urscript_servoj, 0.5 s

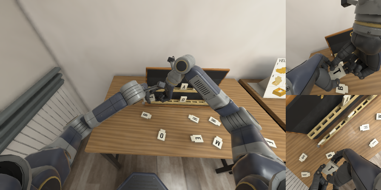R joints 27 70 -59 86 77 -101 131, 507 -35 1001, -8 82 -56, 17 -54 -82, 42, tips 15 18 124, 24 75 126, 6 75 126, -10 40 66, -21 39 60. L joints 15 55 -61 108 19 -96 75, 502 -11 991, 14 -32 -94, -98 -17 -10, 23, tips 15 -21 124, 15 -72 125, 7 -45 63, -10 -43 56, -22 -41 51. Torso joints 556. Base. Camera 114 3 1418, 69 3 -72, 4 -100 0
servoj([0.4690, 1.2301, -1.0341, 1.4973, 1.3414, -1.7620, 2.2834]) # right
rq_move(144) # right
set_thumb([0.015, 0.018, 0.124]) # right
set_index([0.024, 0.075, 0.126]) # right
set_middle([0.006, 0.075, 0.126]) # right
set_ring([-0.010, 0.040, 0.066]) # right
set_little([-0.021, 0.039, 0.060]) # right
servoj([0.2676, 0.9561, -1.0723, 1.8925, 0.3377, -1.6691, 1.3170]) # left
rq_move(195) # left
set_thumb([0.015, -0.021, 0.124]) # left
set_index([0.015, -0.072, 0.125]) # left
set_middle([0.007, -0.045, 0.063]) # left
set_ring([-0.010, -0.043, 0.056]) # left
set_little([-0.022, -0.041, 0.051]) # left
set_torso([0.556])
set_base([0.000, 0.000, 0.0000])

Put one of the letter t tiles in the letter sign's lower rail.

rq_move(248) # right
set_thumb([0.019, 0.051, 0.121]) # right
set_index([0.021, 0.067, 0.126]) # right
set_middle([0.004, 0.068, 0.125]) # right
set_little([-0.021, 0.040, 0.059]) # right
servoj([0.2662, 0.9573, -1.0714, 1.8917, 0.3385, -1.6695, 1.3169]) # left
rq_move(235) # left
set_thumb([0.016, -0.038, 0.120]) # left
set_index([0.017, -0.056, 0.121]) # left
set_little([-0.021, -0.041, 0.051]) # left
set_base([0.000, 0.000, 0.0003])
